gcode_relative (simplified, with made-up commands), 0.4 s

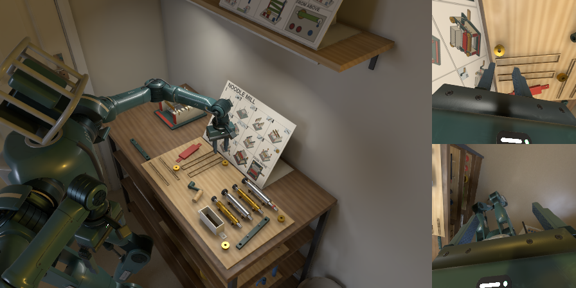R 282 -267 1114, -1 0 -100, -26 -97 0, 110. L 511 369 892, 0 0 -100, -91 -40 1, 36. Base. Camera 589 -708 1854, -7 75 -65, 100 9 0

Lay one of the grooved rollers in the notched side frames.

M100 (base) 16.5 -22.0 -3.2
